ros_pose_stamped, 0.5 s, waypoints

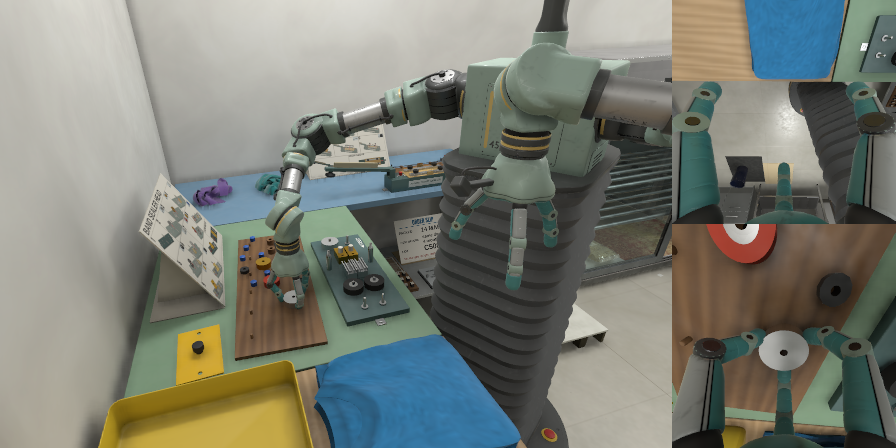R 464 -383 26, 0 0 -100, -64 77 0, 48, tips 0 -31 146, 28 16 146, -27 16 146. L 436 122 360, 0 0 -100, 0 -100 0, 142, tips 0 82 147, 71 -41 147, -71 -41 147. Base. Camera 971 299 674, -63 -63 -46, -69 72 -4
right_pose: {position: {x: 0.4643, y: -0.3830, z: 0.0256}, orientation: {x: 0.340, y: -0.940, z: -0.001, w: 0.000}}
right_gripper: {position: 0.0480}
right_thumb: {thumb_x: 0.0000, thumb_y: -0.0313, thumb_z: 0.1463}
right_index: {index_x: 0.0284, index_y: 0.0163, index_z: 0.1462}
right_middle: {middle_x: -0.0275, middle_y: 0.0164, middle_z: 0.1462}
left_pose: {position: {x: 0.4362, y: 0.1223, z: 0.3599}, orientation: {x: -1.000, y: -0.001, z: 0.001, w: 0.001}}
left_gripper: {position: 0.1421}
left_thumb: {thumb_x: 0.0000, thumb_y: 0.0820, thumb_z: 0.1466}
left_index: {index_x: 0.0711, index_y: -0.0411, index_z: 0.1465}
left_middle: {middle_x: -0.0711, middle_y: -0.0410, middle_z: 0.1465}
base: {forward: 0.0000, left: 0.0000, turn_left: 0.000}

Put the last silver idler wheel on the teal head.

right_pose: {position: {x: 0.4431, y: -0.3893, z: 0.0884}, orientation: {x: 0.342, y: -0.940, z: 0.000, w: -0.001}}
right_gripper: {position: 0.0335}
right_thumb: {thumb_x: 0.0000, thumb_y: -0.0195, thumb_z: 0.1421}
right_index: {index_x: 0.0153, index_y: 0.0080, index_z: 0.1411}
right_middle: {middle_x: -0.0145, middle_y: 0.0076, middle_z: 0.1413}
left_pose: {position: {x: 0.4361, y: 0.1223, z: 0.3600}, orientation: {x: -1.000, y: -0.001, z: 0.001, w: 0.000}}
